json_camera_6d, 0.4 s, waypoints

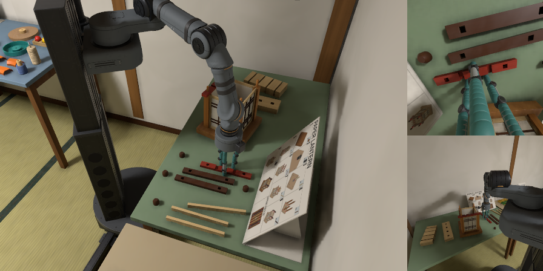R 91 128 1297, 0 73 69, -98 13 -14, 41. Base. Camera 999, 0 -73 -69
{"arm": {"position": [0.091, 0.128, 1.297], "rotation": [0.195, 0.674, -0.712, -0.981, 0.133, -0.142], "gripper": 0.041}, "base": [0.000, 0.000, 0.000]}

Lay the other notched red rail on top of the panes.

{"arm": {"position": [0.091, 0.128, 1.297], "rotation": [0.195, 0.674, -0.713, -0.981, 0.134, -0.142], "gripper": 0.001}, "base": [0.000, 0.000, 0.000]}
